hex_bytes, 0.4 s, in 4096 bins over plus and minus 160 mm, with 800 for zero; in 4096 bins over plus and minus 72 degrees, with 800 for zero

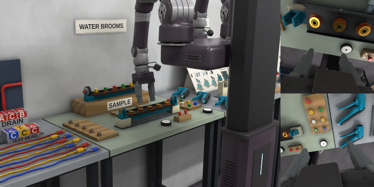R 309 223 1815, 0 100 0, 73 0 68, 94. L 28 375 1490, 14 95 -27, 77 7 64, 65. Base. Camera 1298, 0 23 97, 100 0 0

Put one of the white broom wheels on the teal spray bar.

7FB7FF7FE80080080000072B9318927319004CE503800800800
